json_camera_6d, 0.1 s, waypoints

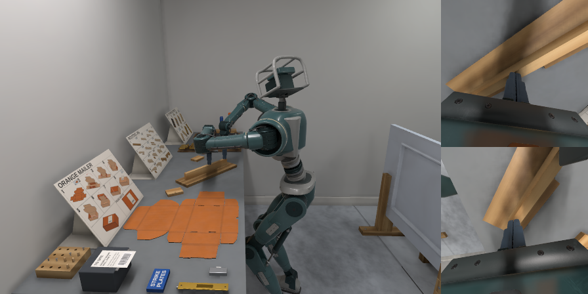R 27 66 1792, 0 95 31, -100 0 0, 0. L -69 96 1700, 1 95 32, -100 1 0, 0. Base. Camera 656, -3 -96 -29
{"right": {"position": [0.027, 0.066, 1.792], "rotation": [0.002, 0.310, -0.951, -1.000, 0.003, -0.002], "gripper": 0.000}, "left": {"position": [-0.069, 0.096, 1.700], "rotation": [-0.002, 0.319, -0.948, -1.000, 0.005, 0.003], "gripper": 0.000}, "base": [0.000, 0.000, 0.000]}

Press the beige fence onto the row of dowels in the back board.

{"right": {"position": [0.025, 0.078, 1.797], "rotation": [-0.003, 0.298, -0.954, -1.000, 0.020, 0.009], "gripper": 0.005}, "left": {"position": [-0.071, 0.111, 1.706], "rotation": [-0.002, 0.310, -0.951, -1.000, 0.007, 0.005], "gripper": 0.005}, "base": [0.000, 0.000, 0.001]}
